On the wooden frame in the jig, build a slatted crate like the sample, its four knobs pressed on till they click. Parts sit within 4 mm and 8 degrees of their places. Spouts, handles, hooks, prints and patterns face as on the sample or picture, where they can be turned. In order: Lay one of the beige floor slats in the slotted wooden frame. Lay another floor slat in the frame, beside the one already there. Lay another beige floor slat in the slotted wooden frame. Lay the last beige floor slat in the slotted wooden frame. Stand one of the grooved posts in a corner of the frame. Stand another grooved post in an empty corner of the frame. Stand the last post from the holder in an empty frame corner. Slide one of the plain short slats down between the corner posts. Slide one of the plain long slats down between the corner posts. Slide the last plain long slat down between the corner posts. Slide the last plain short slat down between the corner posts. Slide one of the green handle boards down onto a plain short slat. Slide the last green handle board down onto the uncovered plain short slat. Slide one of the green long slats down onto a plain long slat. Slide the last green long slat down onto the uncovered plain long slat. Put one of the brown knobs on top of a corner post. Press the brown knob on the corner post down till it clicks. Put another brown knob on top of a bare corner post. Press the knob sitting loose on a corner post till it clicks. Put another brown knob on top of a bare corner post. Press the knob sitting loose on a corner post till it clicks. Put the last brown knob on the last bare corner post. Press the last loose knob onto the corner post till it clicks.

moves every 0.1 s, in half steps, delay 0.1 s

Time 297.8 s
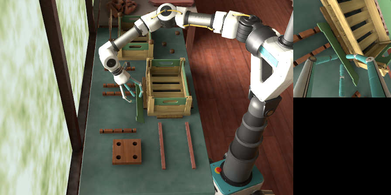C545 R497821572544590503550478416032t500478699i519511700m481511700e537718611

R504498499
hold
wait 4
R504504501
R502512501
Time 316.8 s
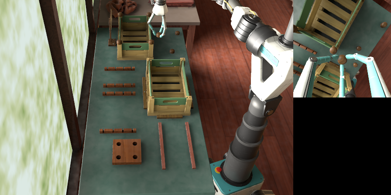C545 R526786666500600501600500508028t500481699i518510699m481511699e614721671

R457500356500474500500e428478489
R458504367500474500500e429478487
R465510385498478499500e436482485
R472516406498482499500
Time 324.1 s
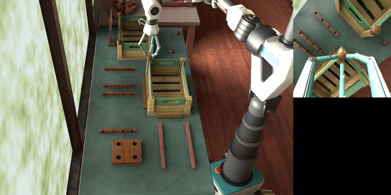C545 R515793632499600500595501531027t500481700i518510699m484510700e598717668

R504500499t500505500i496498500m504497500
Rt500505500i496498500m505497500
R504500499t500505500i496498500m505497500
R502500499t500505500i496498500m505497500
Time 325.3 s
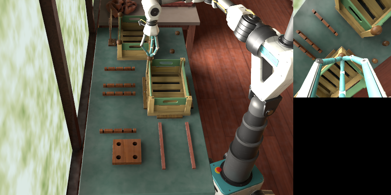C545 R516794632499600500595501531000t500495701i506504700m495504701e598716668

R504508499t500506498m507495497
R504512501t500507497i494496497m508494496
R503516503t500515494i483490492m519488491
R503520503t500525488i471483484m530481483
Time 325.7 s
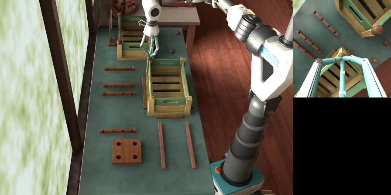C545 R516795632498600500595502531000t500496700i506504700m496504700e598716668

R503522503t500528486i466480480m535478479
R503526505
R504528507i467481481
R506532508
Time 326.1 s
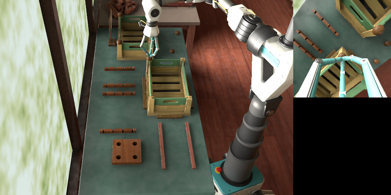C545 R515795632498600499595502531000t500497698i505502698m497503698e598716668

R506536508
Rm534479481
hold
hold
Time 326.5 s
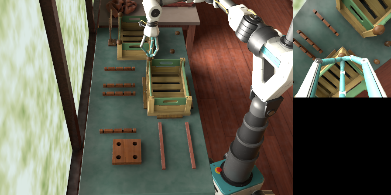C545 R515795632497600499595503531000t500497698i505502698m497503698e598716668

R505516504501500498500t500523490i472484485m529482484
R504498499500500500500t500504496i490495494m509493494
R502486499t500482500i513508500m485507500
R502474499t500474501i521513501m477512501
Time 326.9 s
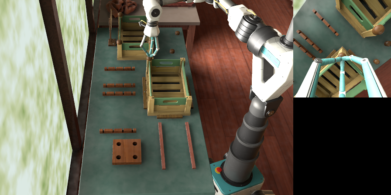C545 R516795632497600499595503531000t500493697i506502697m496503697e599717669

R504452501
R512440510e515506505
R527436543502496501500e537514509
R543446580500494500500e559522513
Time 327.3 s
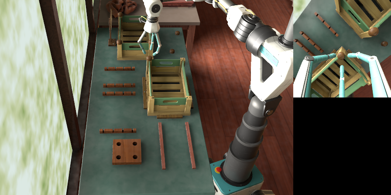C545 R516789634497600499595503531046t500470699i525514699m475514699e600716669

R556466615500492500500e577524515
R564490634501492498500e584526513
R567510641501490498500e587526509
R566524643502490499500e582522506
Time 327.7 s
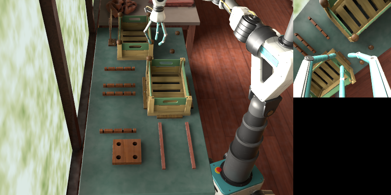C545 R526784655498600499593503536046t500470699i526514699m475514699e615722671

R567532641502490501500e572518503
R565536640502490501500e565516500
R565540638502490499500e552512499
R565544638502490499500e538510499
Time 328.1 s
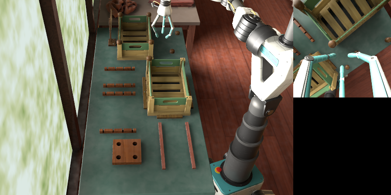C545 R536790679498600499591503541046t500470699i526514699m475514699e627725672

R565546638502490499500e530506498
R563548638502492501500e521506498
R564550636502492501500e506506500
R562552635502492501500e496508499
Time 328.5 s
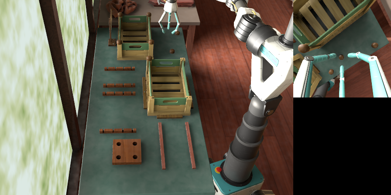C545 R546797700498600499589502546046t500470699i526514699m475514699e632725671

R562554633502490499500e482510499
R561556631502490499500e465512500
R558558626502490499500e451516498
R554560618502492501500e434520497
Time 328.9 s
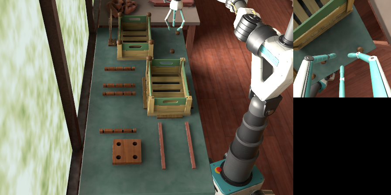C545 R557809725499600498586502551046t500470699i526514699m475514699e630727671

R546558599502494501500
R535556577504494501500
R523546549
R515534525
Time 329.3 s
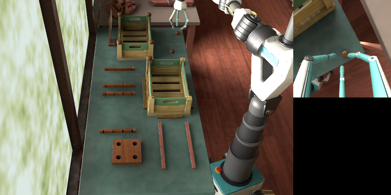C545 R564819741498600499584502554046t500470699i526514699m475514699e620730671

R508518509
R504506499
R502500494
hold
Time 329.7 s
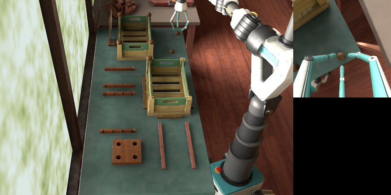C545 R564822743499600500584501554046t500470699i526514699m475514699e618731670

hold
R499500489501500498500
R498506487
R496516486
R500524487501498498500
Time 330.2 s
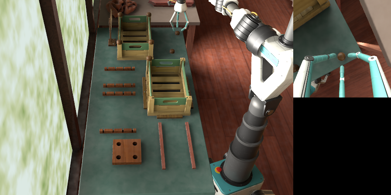C545 R564822742499600500584501554046t500470699i526514699m475514699e618732670

R501528490
R501528490
R503520490
R504512493
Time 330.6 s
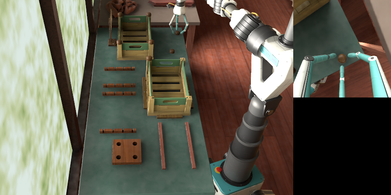C545 R563828742500600500584500555046t500470699i526514699m475514699e615734669

R504504493
hold
hold
R503496490
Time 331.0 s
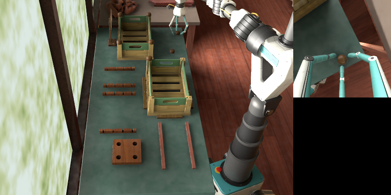C545 R563829742500600500584500555046t500470699i526514699m475514699e614735669

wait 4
R506494487
R506494485
hold
R503496489
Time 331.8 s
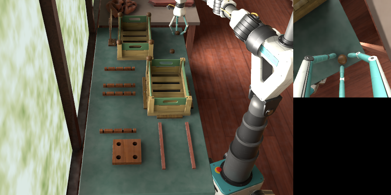C545 R564829742500600500584500555046t500470699i526514699m475514699e615735669

hold
hold
Rt500504500i496498500m504498500
hold
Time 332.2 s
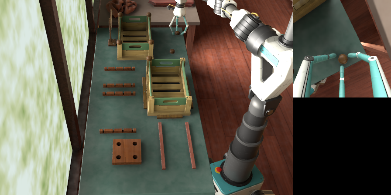C545 R564829741500600500584500555046t500470699i526514699m475514699e616735669

Rt500504500
Rt500504500i497498500m503498500
Rt500504500i497498500m503498500
Rt500504500i497498500m503498500
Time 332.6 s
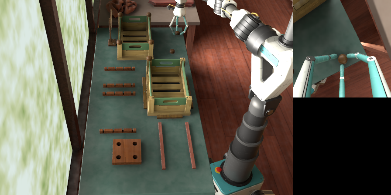C545 R564829741500600500584500555035t500476699i521512699m479512699e616735669

Rt500504500i497498500m503498500
Rt500504500i497499500m503498500
Rt500501500i499500500m501499500
Rt500504498i493496498m507496498
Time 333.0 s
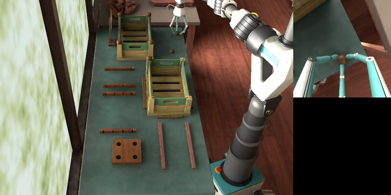C545 R564829741500600500584500555030t500479700i519511699m481511699e616735669

Rt500507497i490494496m511494496
Ri490494497
hold
Rt500506499m509495497
